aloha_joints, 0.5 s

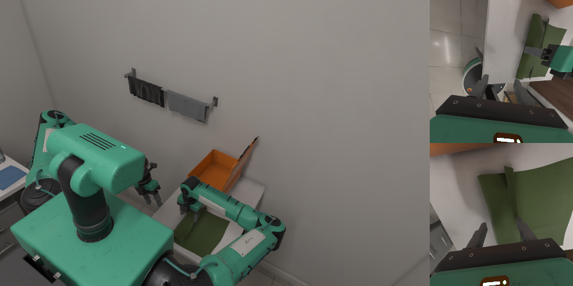R joints 72 18 -93 101 71 -85 83, 496 11 42, 0 0 -100, 2 -100 0, 67. L joints 96 55 -116 130 -94 50 -108, 422 157 114, 0 -38 -93, 1 -93 38, 58. Torso joints 654. Base. Camera -138 -368 1063, 72 33 -61, 49 -87 10
[1.674, 0.964, -2.030, 2.262, -1.646, 0.875, -1.877, 0.53, 1.248, 0.315, -1.622, 1.764, 1.235, -1.483, 1.456, 0.61, 0.654, 0.000, 0.000, 0.000]

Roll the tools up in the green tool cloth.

[1.674, 0.964, -2.030, 2.262, -1.646, 0.876, -1.877, 0.53, 1.243, 0.316, -1.624, 1.760, 1.230, -1.479, 1.452, 0.61, 0.654, 0.000, 0.000, 0.000]
